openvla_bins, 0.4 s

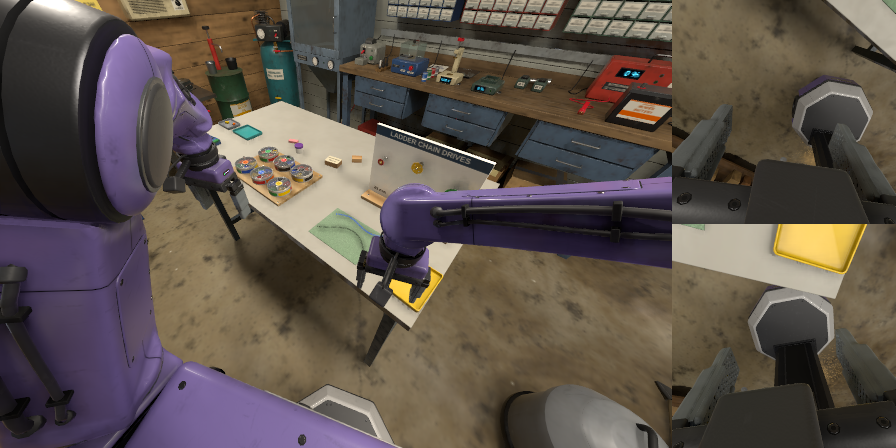R 102 127 454, 0 67 74, 95 22 -20, 94. L -263 -41 533, 0 67 74, 95 22 -20, 94. Base. Camera 1394, 0 -67 -74

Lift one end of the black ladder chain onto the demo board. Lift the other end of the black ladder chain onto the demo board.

128 128 128 128 128 128 255 128 128 129 128 128 128 255 151 128 137
